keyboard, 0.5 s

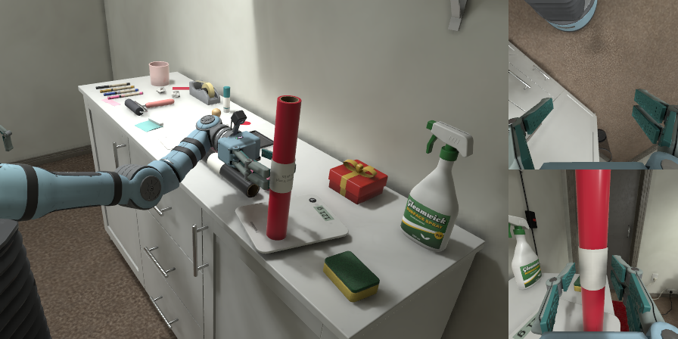R 64 404 712, 64 0 -77, -77 0 -64, 60. L -740 563 1058, 0 100 0, -99 0 15, 120. Camera 570, 2 49 87, 100 -5 0

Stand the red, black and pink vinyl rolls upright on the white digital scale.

R> a41 f16 w68 i13 q4 j7
